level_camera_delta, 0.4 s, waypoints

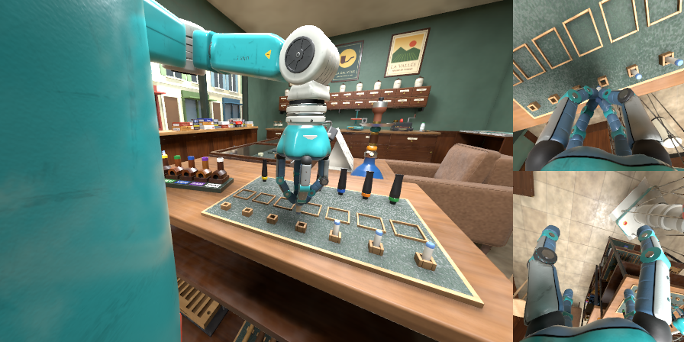R 382 -63 -209, -1 100 0, -53 -1 85, 126, tips 0 -73 123, 72 0 123, 0 72 123, -72 0 123. L 77 133 283, 0 100 0, 100 0 -9, 4, tips 0 9 122, 9 0 123, 0 -8 123, -9 0 123. Base. Head 58 16. Camera 1065, 0 28 96, 100 0 0

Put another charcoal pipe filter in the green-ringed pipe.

R499500500 L378464601499491499496t500495498i492500496m500509495r509500495 B500500500
